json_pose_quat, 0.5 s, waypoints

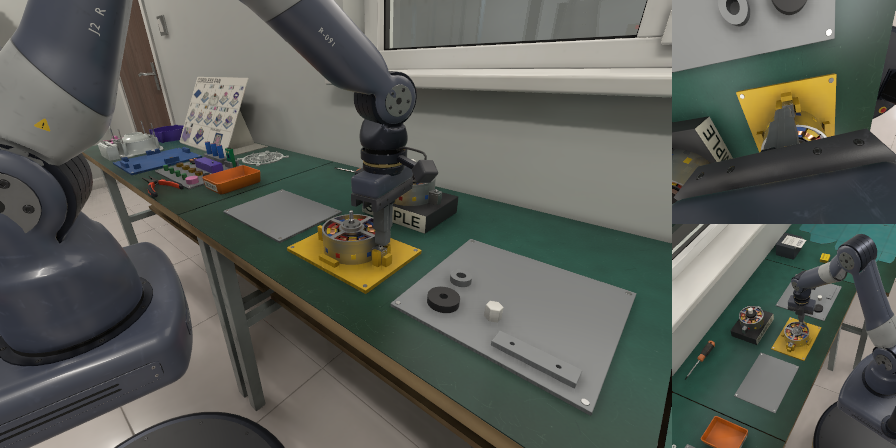R 494 -59 54, 0 0 -100, -94 -34 0, 0. Base. Camera 174 -464 343, 44 78 -45, 85 -52 -6
{"arm": {"position": [0.494, -0.059, 0.054], "rotation": [0.001, -0.820, 0.573, 0.002], "gripper": 0.000}, "base": [0.000, 0.000, 0.000]}

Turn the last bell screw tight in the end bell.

{"arm": {"position": [0.494, -0.063, 0.049], "rotation": [0.000, -0.574, 0.819, 0.000]}}
